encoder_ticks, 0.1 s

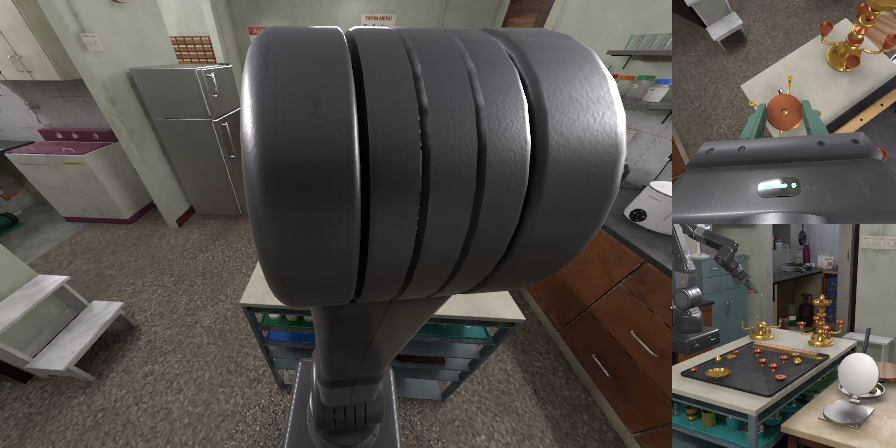R joints -9 0 109 42 50 107, 396 124 263, 34 58 -74, 86 -50 0, 49. Torso joints 505. Base. Camera -85 7 679, 79 6 -61, 7 -100 0
1940,2043,3293,2530,2613,3271,49,505,0,0,2048

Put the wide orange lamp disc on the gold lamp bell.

1924,2037,3292,2524,2616,3286,40,505,0,0,2048
